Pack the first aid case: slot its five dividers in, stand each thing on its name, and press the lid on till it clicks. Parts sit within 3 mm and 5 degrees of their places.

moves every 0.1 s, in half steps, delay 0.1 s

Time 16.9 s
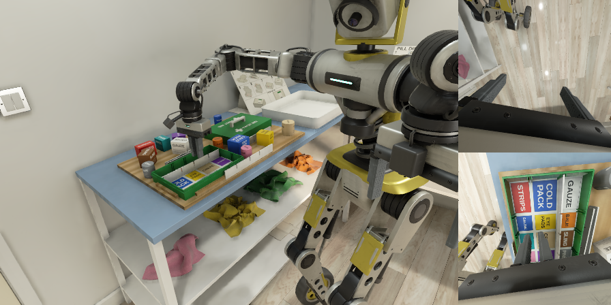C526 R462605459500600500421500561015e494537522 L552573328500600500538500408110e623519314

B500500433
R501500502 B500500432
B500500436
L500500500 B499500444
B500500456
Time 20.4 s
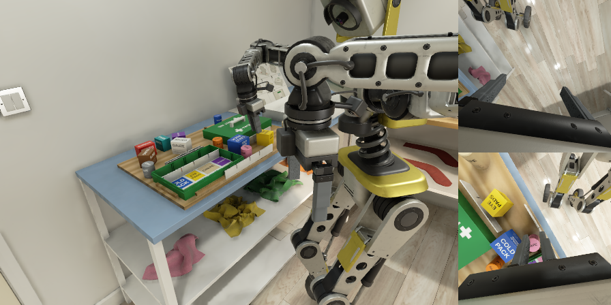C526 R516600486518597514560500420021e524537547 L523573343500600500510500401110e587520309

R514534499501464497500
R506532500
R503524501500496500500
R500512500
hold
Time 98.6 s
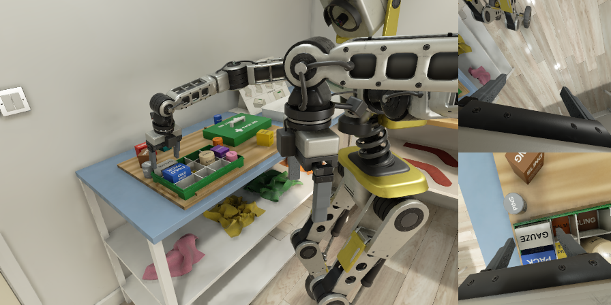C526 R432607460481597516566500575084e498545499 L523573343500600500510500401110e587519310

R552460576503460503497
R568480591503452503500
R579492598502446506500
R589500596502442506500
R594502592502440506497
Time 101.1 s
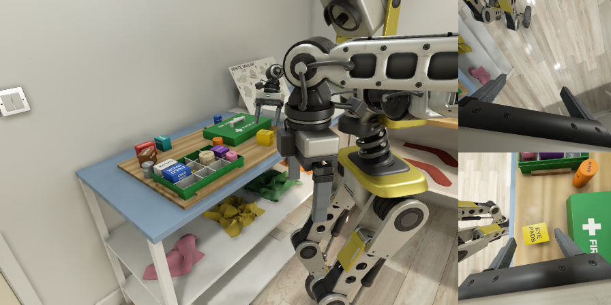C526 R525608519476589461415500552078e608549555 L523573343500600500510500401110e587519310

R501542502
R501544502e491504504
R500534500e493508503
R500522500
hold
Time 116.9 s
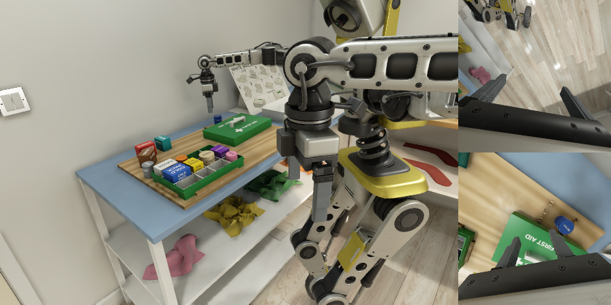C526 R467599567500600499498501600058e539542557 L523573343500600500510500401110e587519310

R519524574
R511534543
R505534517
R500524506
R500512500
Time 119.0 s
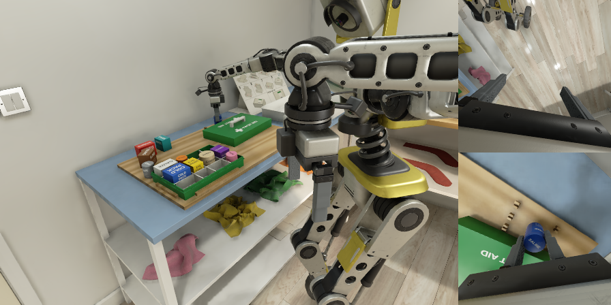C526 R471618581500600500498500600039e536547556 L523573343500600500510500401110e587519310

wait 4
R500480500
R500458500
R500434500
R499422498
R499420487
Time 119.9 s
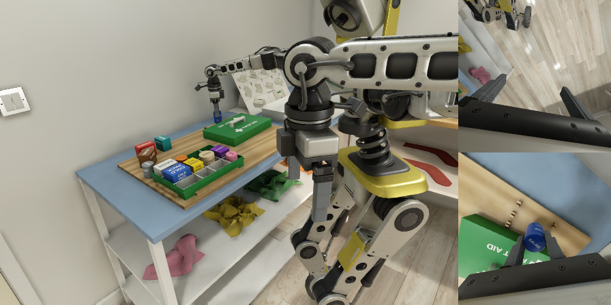C526 R471608581500600500498500600039e538544557 L523573343500600500510500401110e587519310

R499428470
R498448436
R497470405
R496486386
R494496376
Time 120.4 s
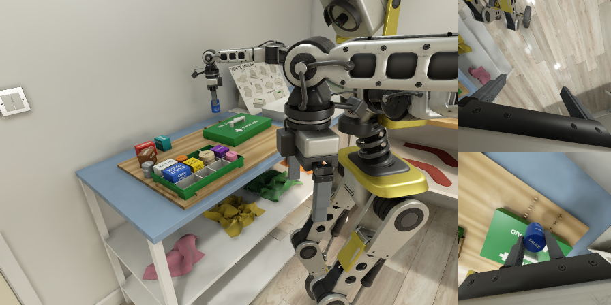C526 R470594566500600500498500600039e542541559 L523573343500600500510500401110e587519310

R496500370e486488493
R496500370e481488490
R494500371
R494502371
R494500371
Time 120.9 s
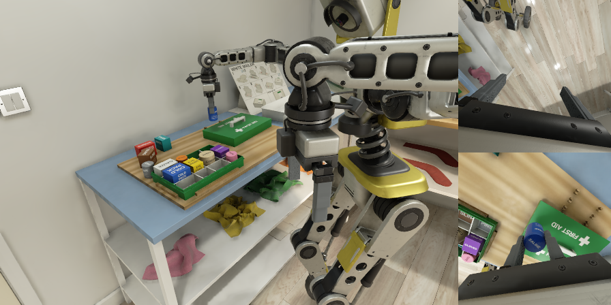C526 R469594532500600500498500600039e535539555 L523573343500600500510500401110e587519310

R497500372
R497500372e443484458
R495500373
R495500373
R495500373500498500500
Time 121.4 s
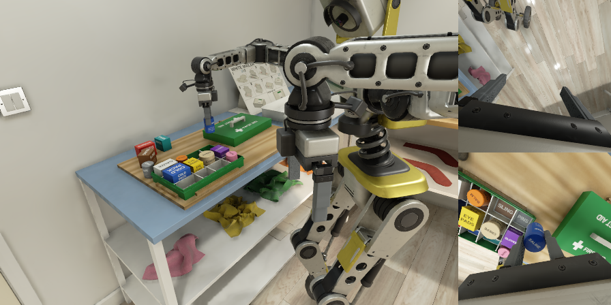C526 R468594497500600500498500600039e520536543 L523573343500600500510500401110e587519310

R495500373
R495500373
R496502375
R495506379
R497518394e463498418
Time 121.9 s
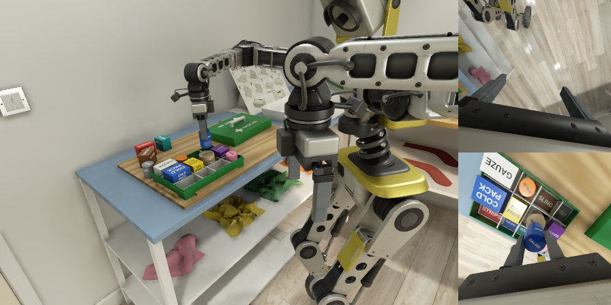C526 R466594464500600501498499600039e504536521 L523573343500600500510500401110e587519310

R498530413
R498540451
R500544483
R500536500
R499524503
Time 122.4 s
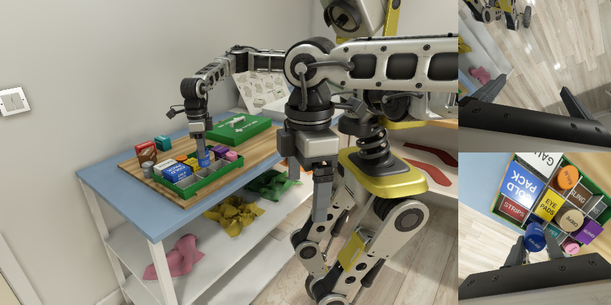C526 R466604448500600500498500600039e500539511 L523573343500600500510500401110e587519310

hold
hold
hold
R500500500
hold
R500506500
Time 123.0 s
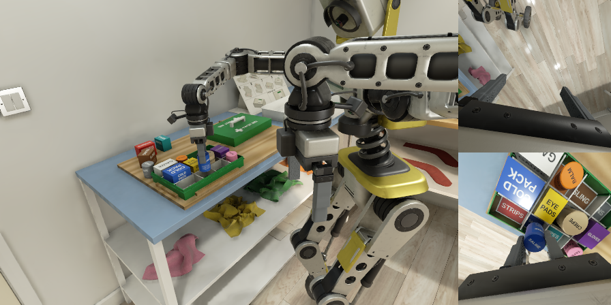C526 R466606449500600500498500600039e500540511 L523573343500600500510500401110e587519310

R498514501
R498524501
R498530501
R500536500
R502536499
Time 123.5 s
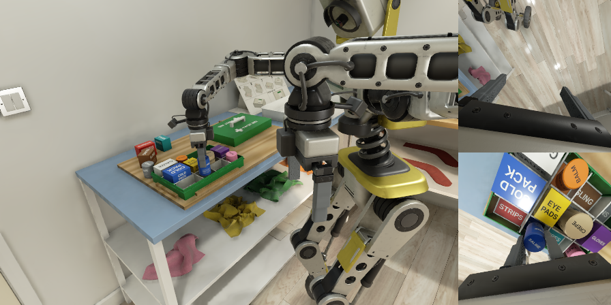C526 R465611449500600500498500600039e500543510 L523573343500600500510500401110e587519310

R502530499
R500522500
R500512500
hold
hold
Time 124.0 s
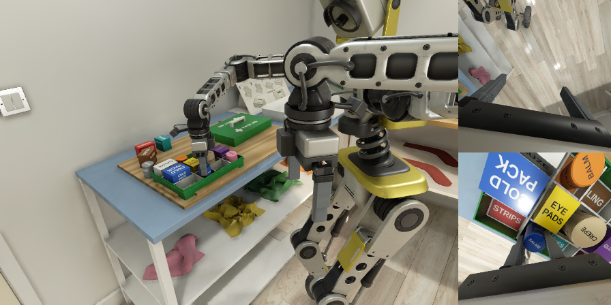C526 R466617449500600500498500600039e500546510 L523573343500600500510500401110e587519310

R500502500500500500507
hold
hold
hold
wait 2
R499486498
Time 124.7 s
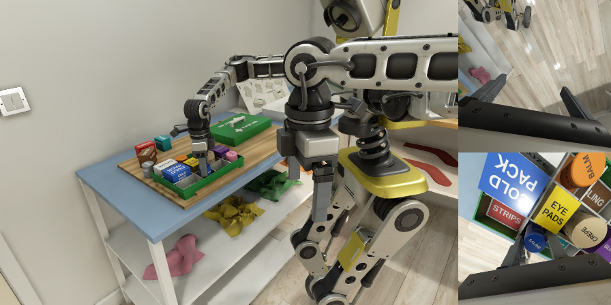C526 R466618449500600500498500600046e500546510 L523573343500600500510500401110e587519310

R500470500
R500456500
R500448500
R500454500
R500466500
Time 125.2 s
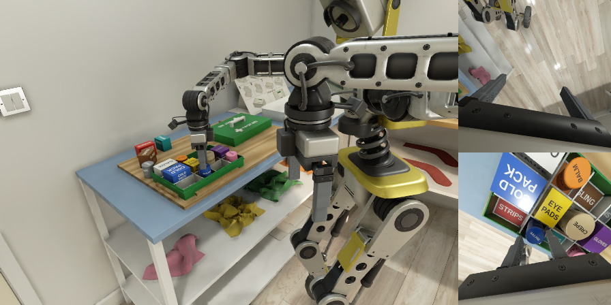C526 R466608449500600500497500600046e500541511 L523573343500600500510500401110e587519310

R500484500
hold
R500500500
hold
B500500501
B500500511
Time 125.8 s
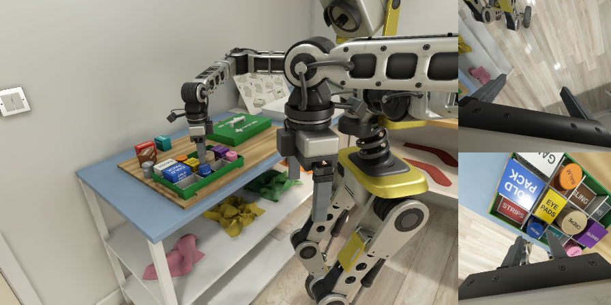C526 R466605448500600500497500600046e500540511 L523573343500600500511500401110e587519310

B500500527
R499500498 L501500497 B500500545
B500500557
R501500497 L502500499 B500500562
B500500558
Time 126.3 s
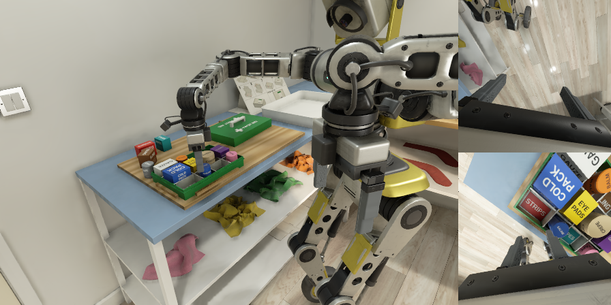C526 R465605428500600500481500598046e489540495 L539573333500600500527500404110e608520311

B500500547
B500500530
B502500514
R499500503 L498500501 B512500511
B527500521
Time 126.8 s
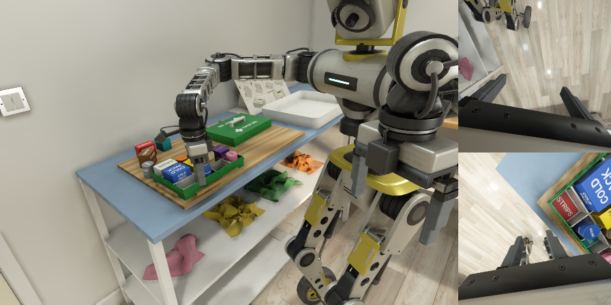C526 R466604414500600500471500596046e482540483 L550573328500600500537500407110e620520313

B538501531
B537501532
B525501522
hold
hold
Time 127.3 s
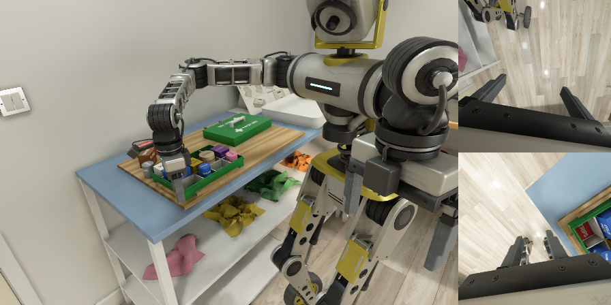C526 R454605397500600500463500593046e465540468 L545573319500600500545500411110e617520310

hold
L498500501
hold
hold
hold
R492488512
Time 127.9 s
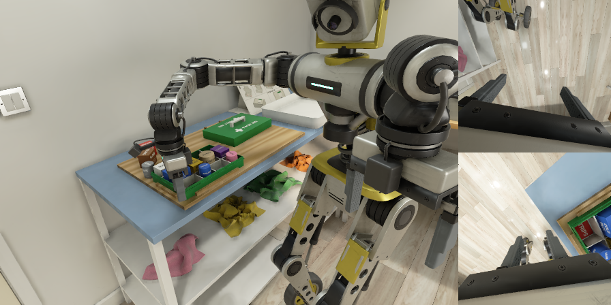C526 R455605398500600500463500593046e465540469 L545573319500600500545500410110e617519310

R482478526500502500504
R467474554
R454480579500502500504
R441488594500504500500
R435496601500504500504
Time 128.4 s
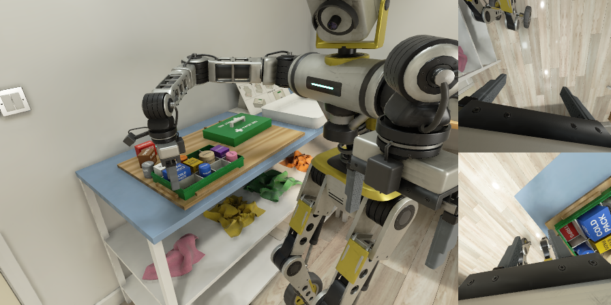C526 R447600411500600500464500593054e466538483 L545573319500600500545500410110e617519310

R434500606500504500500
R432502606500506500500
R432500606
R434500606502504499500
R433500604500504500500e517498543
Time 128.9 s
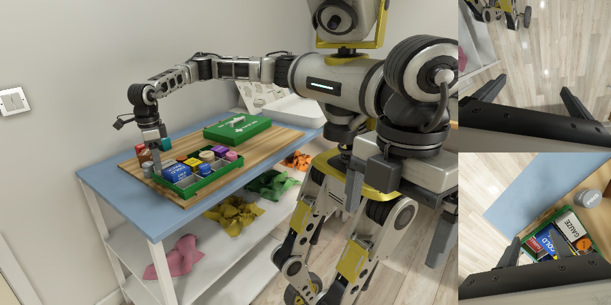C526 R429600439500600500468500595058e470540500 L545573319500600500545500410110e617519310

R435502603500504500500
R439506595500504500500
R447516583503504501500
R464526557501504502500
R482534531
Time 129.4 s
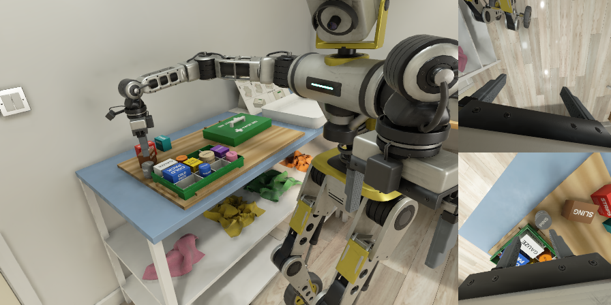C526 R413602464500600500472500596058e472541506 L545573319500600500545500410110e617519310

R494530511
R498522501
hold
R500504500
hold
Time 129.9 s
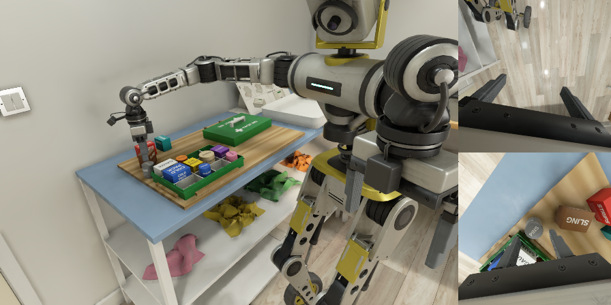C526 R412608466500600500472500596058e472543506 L545573319500600500545500410110e617519310

hold
R499514498
R499530498502500499500
R500542500
R502544499
R502534499
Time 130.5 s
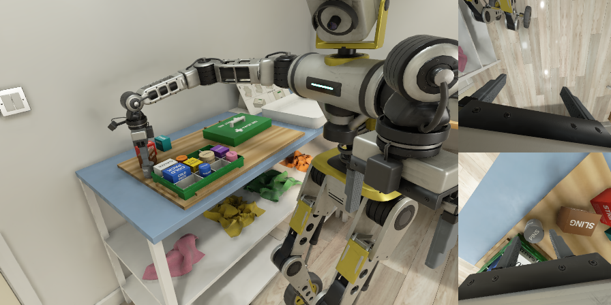C526 R412614466500600501473500596058e471546504 L545573319500600500545500410110e617519310

R500522500
R500510500
R500504500
hold
R500500500500500500483
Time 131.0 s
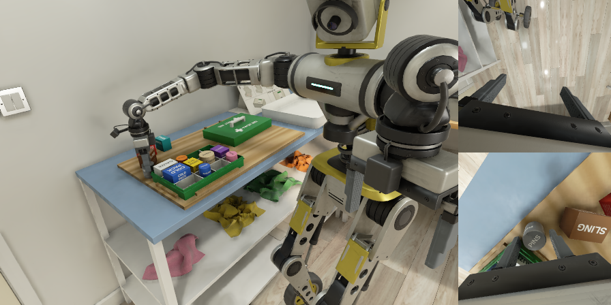C526 R412619466500600500472500596058e471548504 L545573319500600500545500410110e617519310

hold
hold
hold
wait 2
R500480500
R500460500
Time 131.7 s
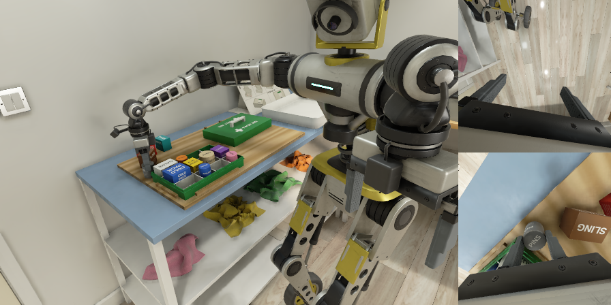C526 R412618466500600501472500596043e471547504 L545573319500600500545500410110e617519310

R500438500
R501426502
R509422505
R521428511500502500500
R549446526500508500500e532474554
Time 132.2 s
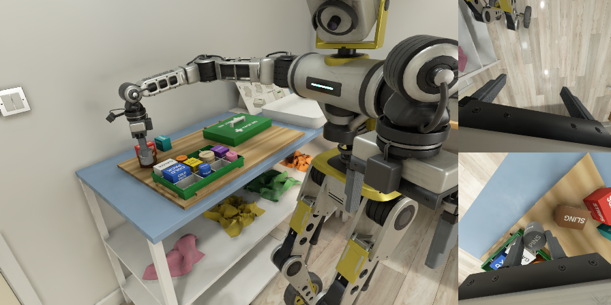C526 R413601467500600500473500596043e473541508 L545573319500600500545500410110e617519310

R576466541499512498500
R598484552499514498500
R606496557500514500500
R612500559500514500500
R611500557499516498500
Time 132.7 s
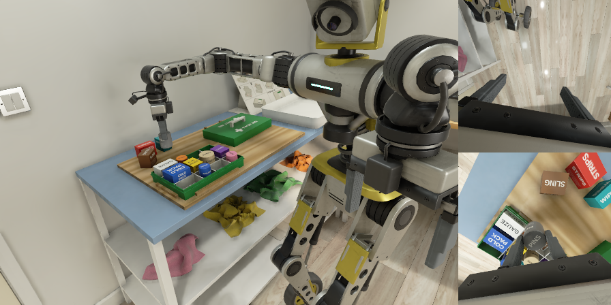C526 R436594479499600500483500599043e491542531 L545573319500600500545500410110e617519310

R608504556499516498500
R603510554499514498500
R590522548501512497500
R571532539501510497500
R541542522
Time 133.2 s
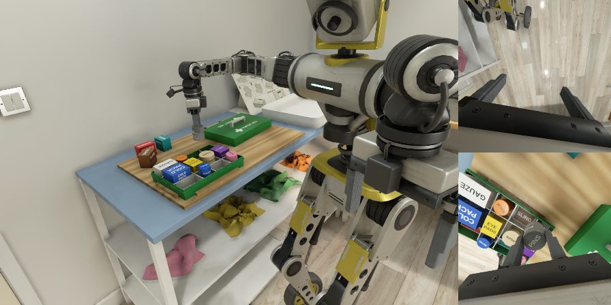C526 R462597493499600500496500600043e515548544 L545573319500600500545500410110e617519310

R516544507
R502536499
R499522498
R500512500
hold
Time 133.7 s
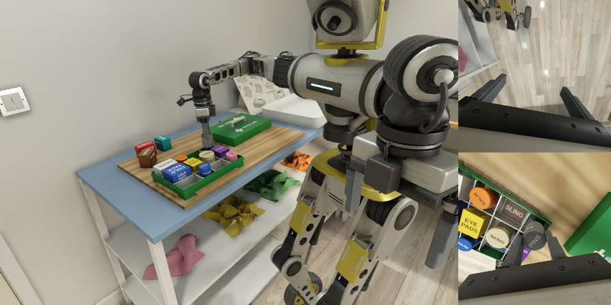C526 R466606494500600500497500600043e517548545 L545573319500600500545500410110e617519310

hold
hold
R500506500
R498514501
R498524501
R500530500
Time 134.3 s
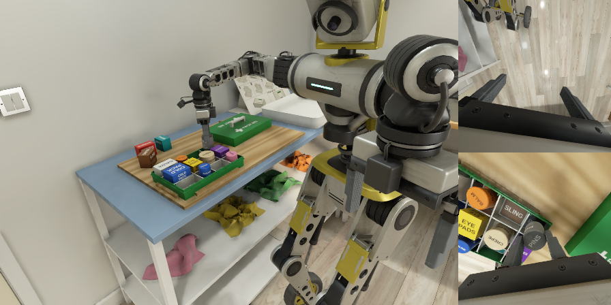C526 R465608494500600500497500600043e516548545 L545573319500600500545500410110e617519310

R501536502
R501536502
R500530500
R500522500
R500512500
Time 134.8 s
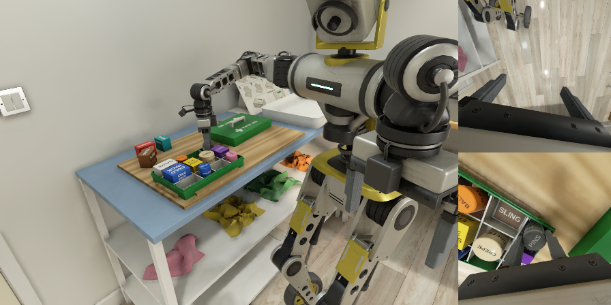C526 R465617494500600500497500600043e515547545 L545573319500600500545500410110e617519310

hold
hold
R500500500500500500507
hold
hold
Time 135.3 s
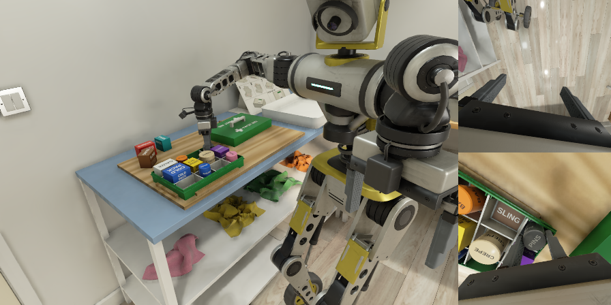C526 R465618495500600500497500600050e515547544 L545573319500600500545500410110e617519310

hold
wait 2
R500480500e509510501
R498458501
R487438501499504503500
R474430506499510503512
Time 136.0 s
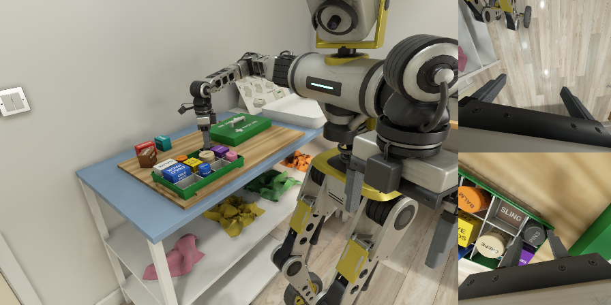C526 R464610495500600500498500600050e516548545 L545573319500600500545500410110e617519310

R442436512500522506500
R412454517501532508518
R388476521502538510500
R377490525504542511512
R371498527505546513500
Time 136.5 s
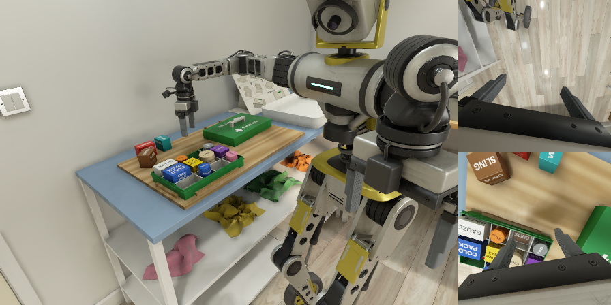C526 R441599500492600502527500596091e504545540 L545573319500600500545500410110e617519310

R369500528505546513500
R370502530508546514500
R374504528508546514500e424482433
R381508525509542512500
R394512525508538510500
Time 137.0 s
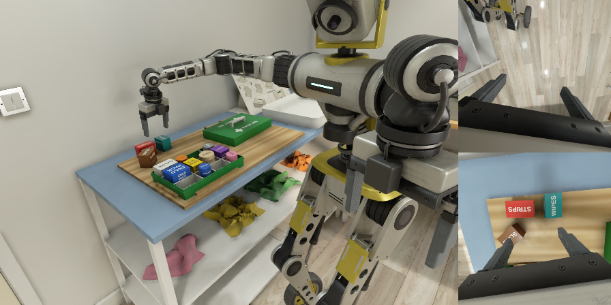C526 R407599507485598512564500577091e484541523 L545573319500600500545500410110e617519310

R427526518507526508500
R459536512505514507500
R483534507503506503500
R493524503
R498512501
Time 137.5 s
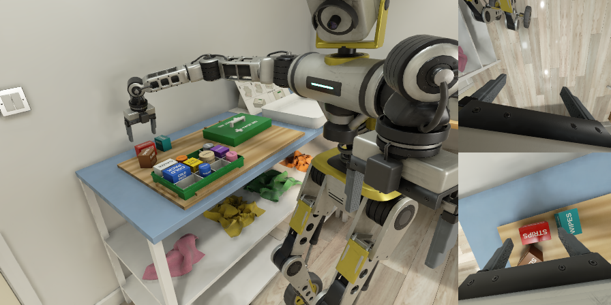C526 R397606509484597518574500567091e476544513 L545573319500600500545500410110e617519310

hold
hold
hold
R499514498
R499530498
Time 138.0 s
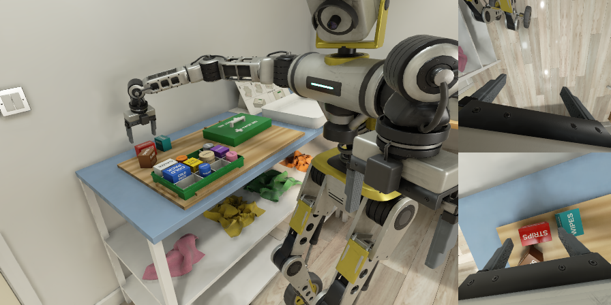C526 R397608509484597518574500568091e476544513 L545573319500600500545500410110e617519310

R499544498
R500546500
R500536500
R500522500
hold
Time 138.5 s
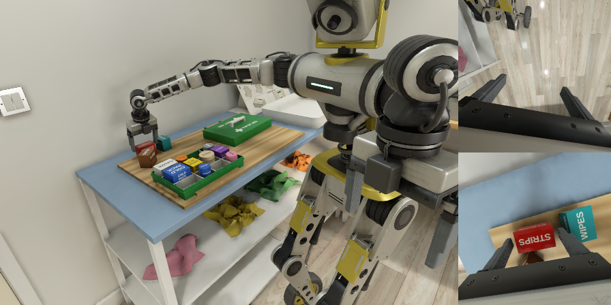C526 R397618509484597518574500568091e475548511 L545573319500600500545500410110e617519310

hold
R500500500500500500479
hold
hold
hold
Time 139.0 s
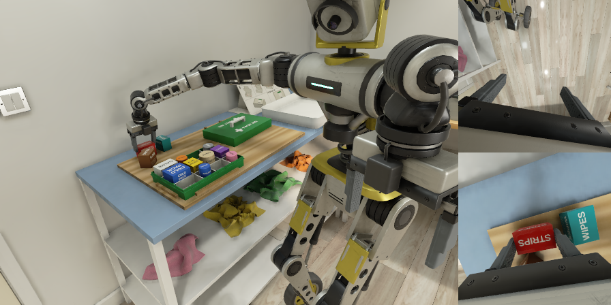C526 R397618509484597518574500568072e475548511 L545573319500600500545500410110e617519310

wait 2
R500480500
R500458500
R500434500
R504424499
R509420490
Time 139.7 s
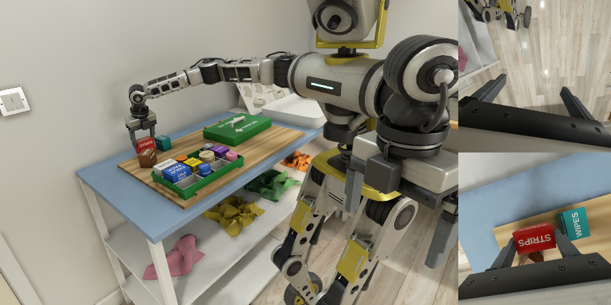C526 R397608509484597518574500568072e476543513 L545573319500600500545500410110e617519310

R518428476
R538448449500498500500
R559470425
R572486409500498500500e518486523
R577496401
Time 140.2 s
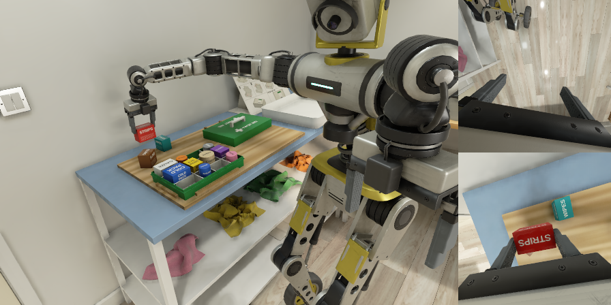C526 R406594497483597518573500568072e481539519 L545573319500600500545500410110e617519310

R580502397499498498500
R580502397
R580502397499498498500
R579502396497496499500
R579502396e478488466
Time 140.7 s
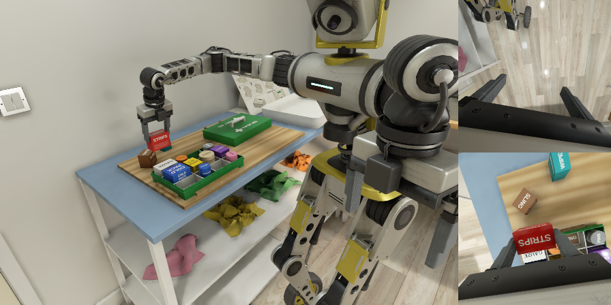C526 R427593470482597518571500570072e479538517 L545573319500600500545500410110e617519310

R580502397499498498500e474482456
R579504400
R576508403499498498500
R567518413499496498500
R554530429
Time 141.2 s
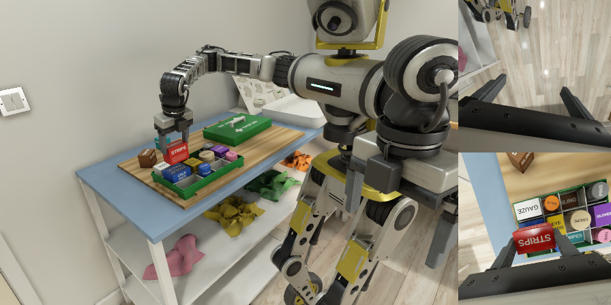C526 R448594443482597517570500572072e472535503 L545573319500600500545500410110e617519310

R531542458
R511546485
R502538499
R498524501
R500512500
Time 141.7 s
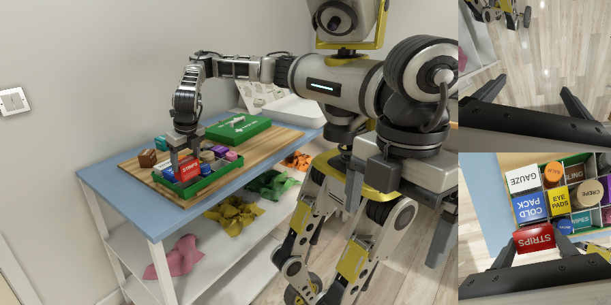C526 R453604436483597517569500572072e469539497 L545573319500600500545500410110e617519310

hold
hold
hold
R499506503
R500514504
R501524504
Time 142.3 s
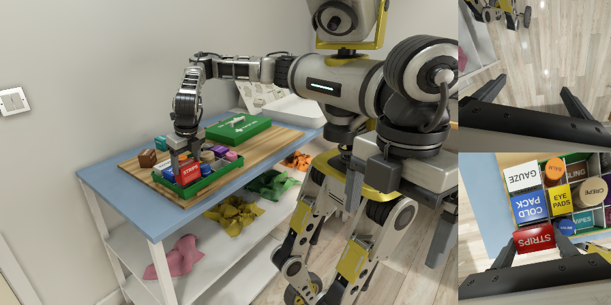C526 R453606436483597517569500572072e469540498 L545573319500600500545500410110e617519310

R501530502
R499534498
R500536496
R501532497
R500524500e499504496
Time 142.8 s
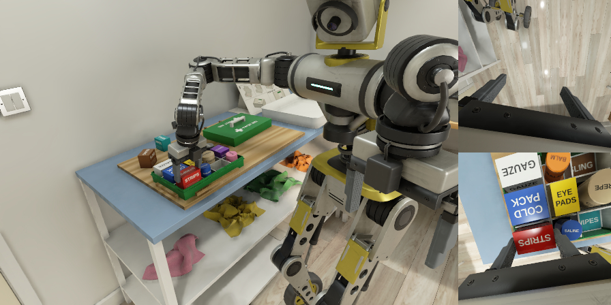C526 R453615436483597517569500572072e468543496 L545573319500600500545500410110e617519310

hold
R500502500
hold
hold
R500500500500500500505
hold
